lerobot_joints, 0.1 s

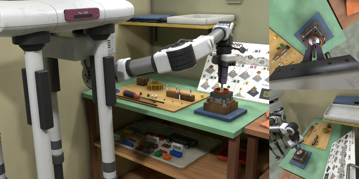R joints 84 104 -81 89 -76 100 -144, 665 -329 933, -1 0 -100, -48 -88 0, 14. Torso joints 520. Base. Camera -696 -983 1309, 73 62 -27, 64 -77 -2
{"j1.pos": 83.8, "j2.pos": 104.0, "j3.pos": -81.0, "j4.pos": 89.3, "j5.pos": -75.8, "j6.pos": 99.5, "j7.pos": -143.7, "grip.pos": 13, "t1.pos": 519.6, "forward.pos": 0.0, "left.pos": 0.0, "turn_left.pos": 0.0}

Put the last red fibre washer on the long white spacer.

{"j1.pos": 84.0, "j2.pos": 103.6, "j3.pos": -81.4, "j4.pos": 89.5, "j5.pos": -76.2, "j6.pos": 99.1, "j7.pos": -143.7, "grip.pos": 8, "t1.pos": 519.6, "forward.pos": -0.1, "left.pos": -0.2, "turn_left.pos": 0.0}
